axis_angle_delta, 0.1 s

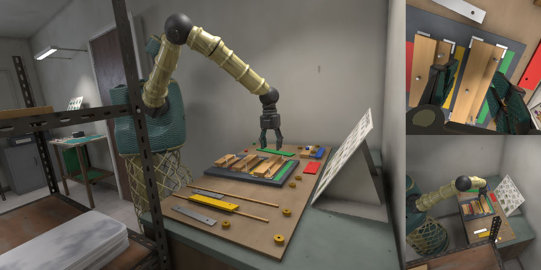R 710 -422 125, -1 1 -100, 88 -47 -1, 60. Camera 563 -1425 404, -17 97 -19, 98 15 -12

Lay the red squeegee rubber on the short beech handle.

position: 6.3 -1.4 -0.1; rotation: -0.29 -0.96 0.02 0.7
